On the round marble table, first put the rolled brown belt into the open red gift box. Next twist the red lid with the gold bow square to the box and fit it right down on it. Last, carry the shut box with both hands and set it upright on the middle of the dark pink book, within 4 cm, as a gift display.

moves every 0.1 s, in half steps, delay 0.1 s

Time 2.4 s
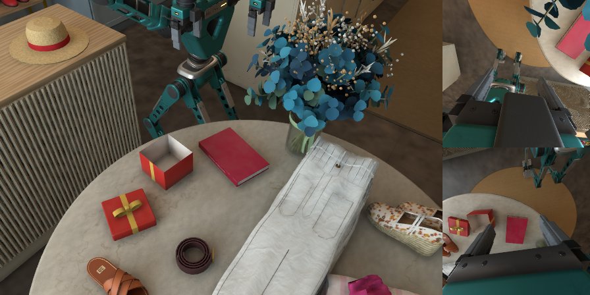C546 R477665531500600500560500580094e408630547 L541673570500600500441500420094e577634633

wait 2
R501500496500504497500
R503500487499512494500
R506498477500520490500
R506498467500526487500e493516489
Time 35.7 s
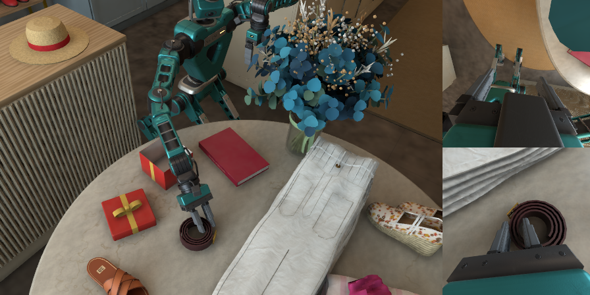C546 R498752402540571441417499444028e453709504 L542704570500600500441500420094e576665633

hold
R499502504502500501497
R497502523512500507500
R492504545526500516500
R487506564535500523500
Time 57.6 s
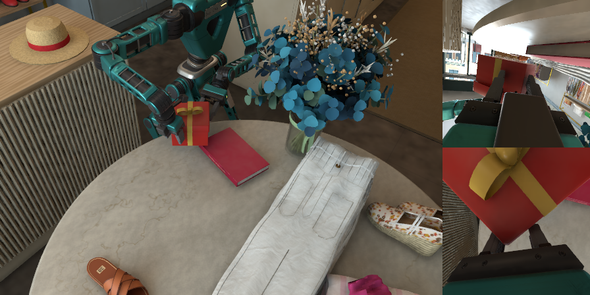C546 R469735483514596526587500451047e408676523 L493736515461531413591501459047e549732625

R596500467501486498500 L573498461500490500500e527474486
R596500467501486498500 L574498459499490502500e525472484
R597500465503486497500 L574500459500488500500e523474485
R596502467503486497500e604498460 L574500459500488500500
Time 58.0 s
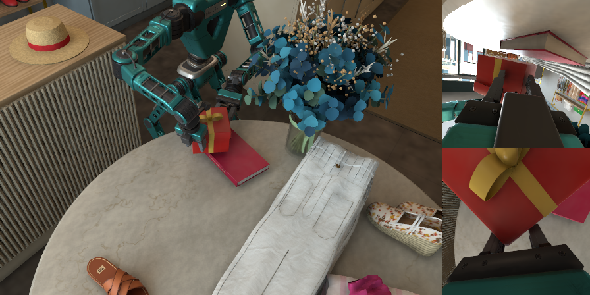C546 R489735474512596527591501458047e426676511 L509736507467531411594500466047e555728624

R592502469503488497500e605494469 L570500461500490500500
R587502472503488497500 L566502463498490499500
R569512481501490498500 L549512470498492499500
R549522490501492498500 L532518477499494502500
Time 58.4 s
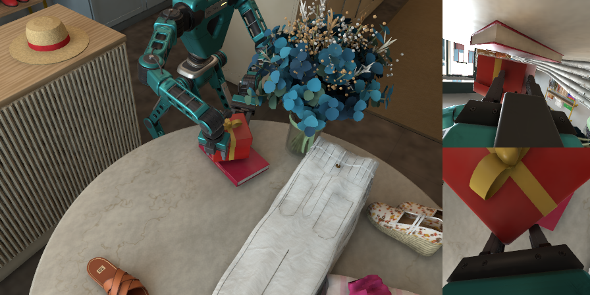C546 R508737466510596528594500466047e452677504 L526738500475531408596500473047e560721621

R528524500 L514520486
R515520504 L502518491
R507510508 L498510493
hold
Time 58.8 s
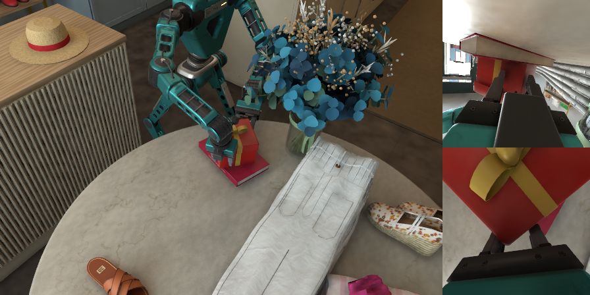C546 R511741464510596527594500467047e457678504 L528742499476531408597500474047e560721621

hold
R503500505504496498519 L498500496500500500519
R500500500 L500500503
R492492488 L508500519
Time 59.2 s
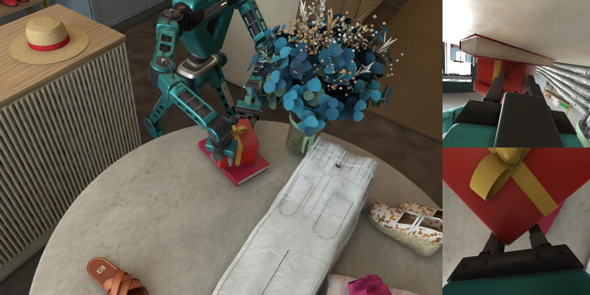C546 R511741464510595528595500468047e457679504 L528742499475530408597500474046e560721621

R480480477 L514498540
R468462472496500502500 L516484559
R458448476492500504500 L511466570
R452432490488500506500 L500450564
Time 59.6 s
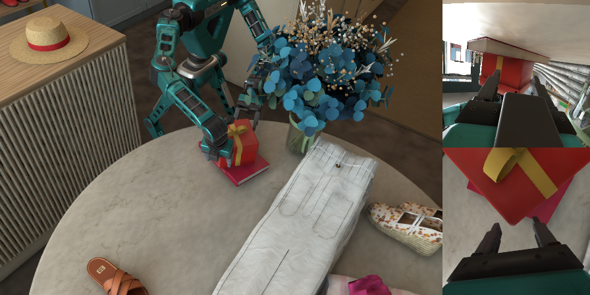C546 R505735459509596527595500468066e458677504 L531739509476531408597500474066e564726629

R451424504485500506500 L490442551e519512531
R456430511485500506500 L489454532e514504514
R461442510486500504500 L492472519e508500506
R475458506490500502500 L497486507
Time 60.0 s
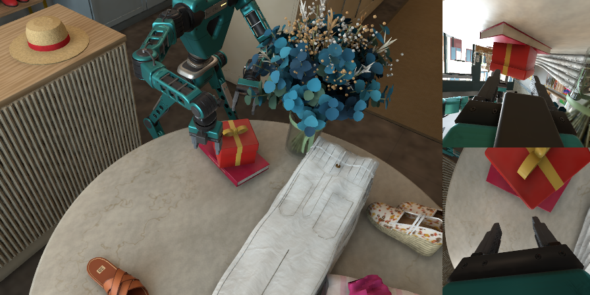C546 R494719460505599515595500468066e442671506 L529729519476531408597500475066e568729637

R483474505496500502500 L499494502500500500500
hold
L500500500
R500500500
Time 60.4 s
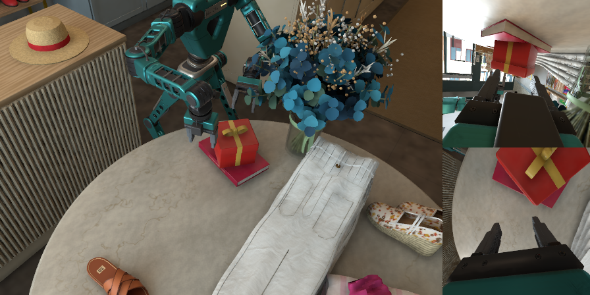C546 R492715461504599513595500468066e440670507 L529728520476531408597500475066e568729637

hold
hold
hold
hold
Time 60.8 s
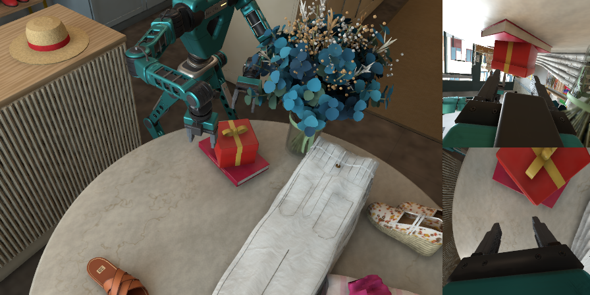C546 R492715461504599513595500468066e440670507 L529728520476531408597500475066e568729637

hold
hold
hold
hold
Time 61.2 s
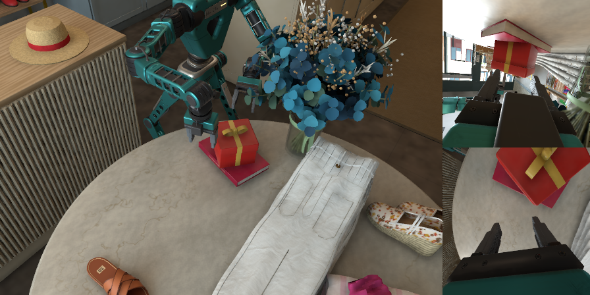C546 R492715461504599513595500468066e440670507 L529728520476531408597500475066e568729637

done
